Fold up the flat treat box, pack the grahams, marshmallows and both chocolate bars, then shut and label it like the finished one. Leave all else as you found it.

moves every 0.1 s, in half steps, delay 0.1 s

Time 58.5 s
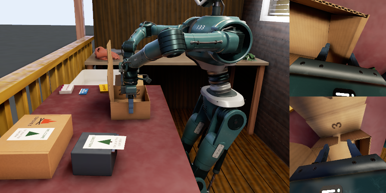C519 R479597576497600499600503508058e502524646 L485610513500600499508499400047e522522457

L499516490504500500490
L501506488504500500490
L501502484502500500490e509494487
L501498482500500500490
L501498484498500500490
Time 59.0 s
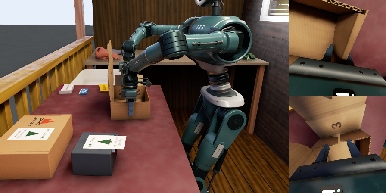C519 R479597576497600498600503508057e502524646 L485612511500600501508501400029e523524455

L499498484498500500490
L499500486498500498490
R504528506502500496500 L499502486496498498490
L499502488496498498490
L497502488496500498490
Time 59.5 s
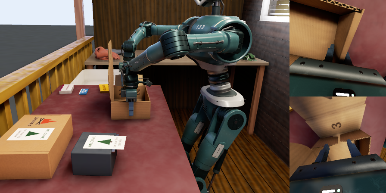C519 R479597576498600498600502508057e502524646 L485612510500600503508503400022e524523454

L497502488496500498490
hold
hold
L497500490
L497498490
hold
